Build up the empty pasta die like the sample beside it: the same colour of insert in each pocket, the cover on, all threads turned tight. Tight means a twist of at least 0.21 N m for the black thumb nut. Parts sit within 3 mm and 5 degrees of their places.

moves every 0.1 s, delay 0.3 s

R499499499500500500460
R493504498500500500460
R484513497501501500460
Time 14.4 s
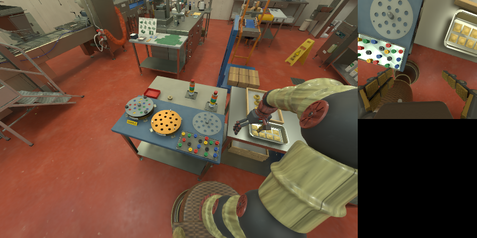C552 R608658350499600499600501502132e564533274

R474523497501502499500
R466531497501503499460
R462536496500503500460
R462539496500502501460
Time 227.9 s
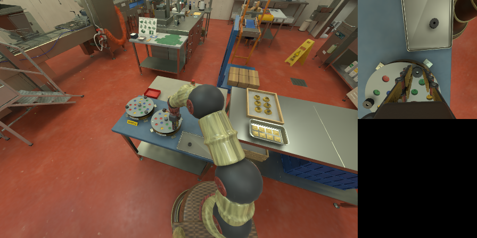C552 R496702390500600500455500411030e525562317

R500499499500448499500
R500498499501444499500
R501498498500445500500
R502498499500445500500
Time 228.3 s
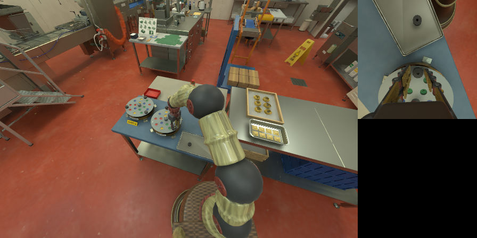C552 R496702391500600500440500420040e524563317

R502498499500445500500
R501498499500445500500
R500498499500445500500
R501498499500445499500
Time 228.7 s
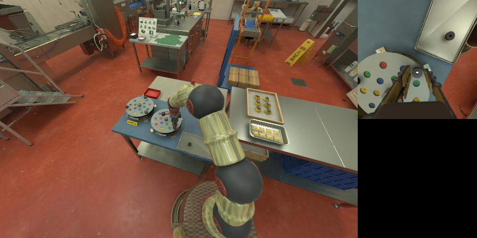C552 R496702391500600500519500402040e524562317

R501498499500444499500
R501498499500444500500
R501498499500445500500
R501498499500445500500
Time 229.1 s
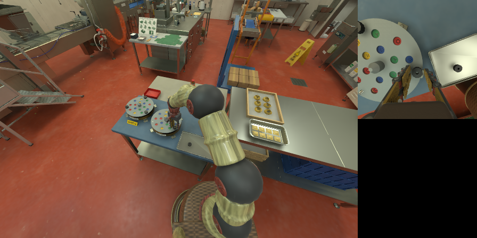C552 R496702390500600500585500447040e524562317

R501499499500445500500
R501499499500445500500
R501498499501445499500
R501498499501445499500
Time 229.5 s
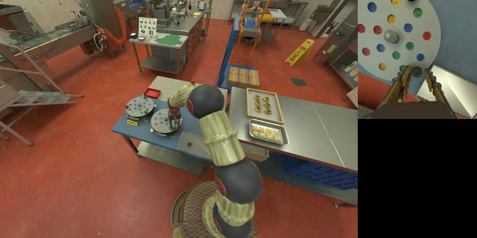C552 R496701390500600500596500528040e524562317

R501498499500445500500
R501498499500445500500
R501498499500445500500
R501498499500444499500
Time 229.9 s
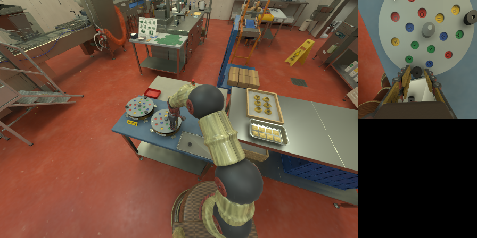C552 R496702390500600500545500589040e524562317

R501498499500444499500
R501498499500445500500
R501499499500445500500
R501498499500445500480
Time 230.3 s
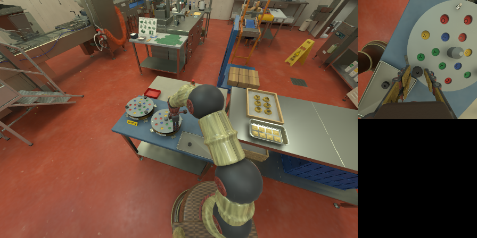C552 R496702391500600500464500593040e524563317

R501498498500445500500
R501498499501449500500
R501498499501468500500
R501498499500488500500
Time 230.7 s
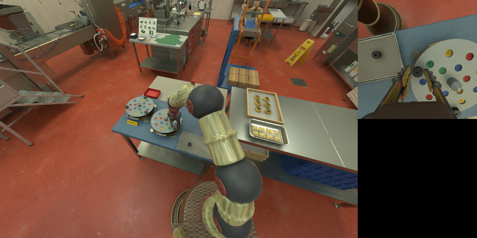C552 R496702391500600500407500536040e524563317

hold
hold
hold
hold
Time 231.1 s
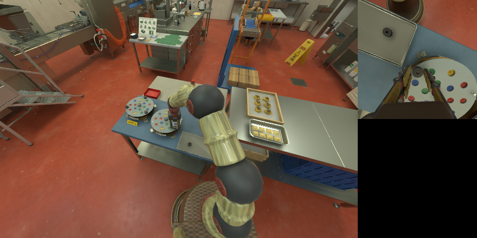C552 R496702391500600500401500487033e524562317

R502498499500524500500
R502498499500547500500
R502498499500555500500
R502498499500556500500
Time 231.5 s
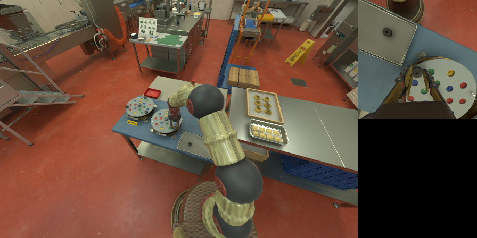C552 R496702391500600500401500487030e525562317

R502498499500556501500
R502498499500556501500
R502498499501557501500
R502498499501557500500
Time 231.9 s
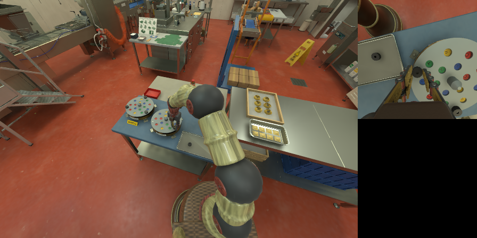C552 R496702390500600500418500558029e524563317

R502498499500557500500
R502498499500556501500
R502498499500556501500
R502498499500556500500
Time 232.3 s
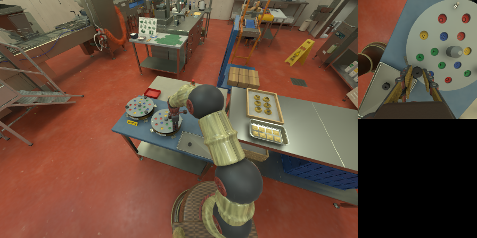C552 R496702390500600500488500599029e524563317

R502498499500556500500
R502498499500557501500
R502498499500556501500
R502498499500553501500
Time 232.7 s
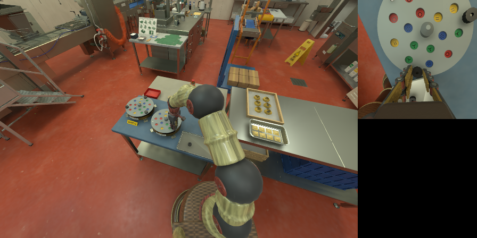C552 R496702391500600500565500576029e524563317

R502498499500541500500
R502498499500527500500
R502498499500520501500
R502498499500519501500
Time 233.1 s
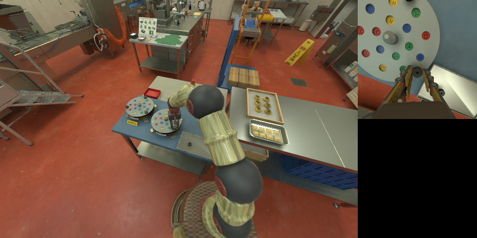C552 R497702390500600500600500505029e525563317

R502498499501519500500
R502498499501522500500
R502498499500534500500
R502498499500548501500
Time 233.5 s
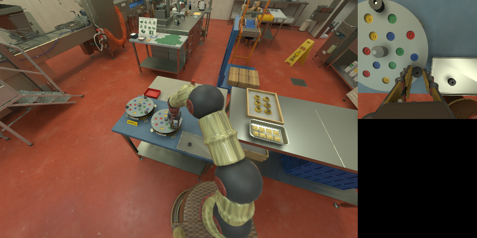C552 R497702390500600500596500470029e525563317

R502498499500555501500
R502498500500554501500
R502498500501541500500
R502498500501527500500
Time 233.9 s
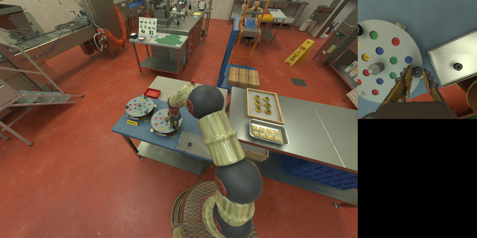C552 R496702390500600500570500428029e525563317

R502498499501520500500
R502498499501519500500
R502498500501519500500
R502498500501519500500
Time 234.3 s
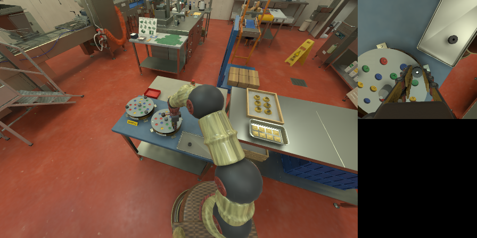C552 R496702390500600500516500401029e525563317

R502498500501519500500
R502498500501519500500
R502498500501519500500
R502498500501519500500
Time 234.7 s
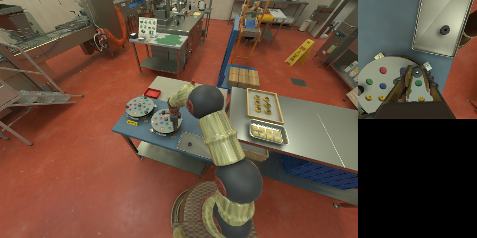C552 R496702390500600500488500401029e525563317

R502498499501519500500
R502498499500521500510
R502498499500534500500
R502498499501541500500
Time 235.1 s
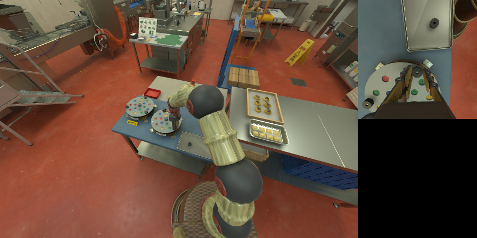C552 R496702391500600500462500408029e525563317

R502498499501510500500
R501498499500470500500
R500499499500451500500
R500499499500448499500
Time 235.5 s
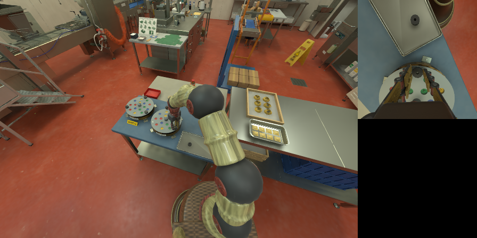C552 R497702390500600500425500434035e524563317

R501498499500448499500
R501498499500448500500
R502498499500448500500
R502498499500448500500
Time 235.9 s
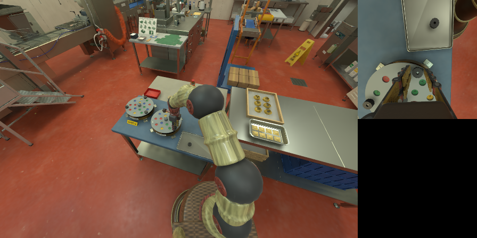C552 R496702390500600500474500404040e524563317

R501498499500447500500
R501498499500447500500
R501498499500448499500
R501498499500448499500
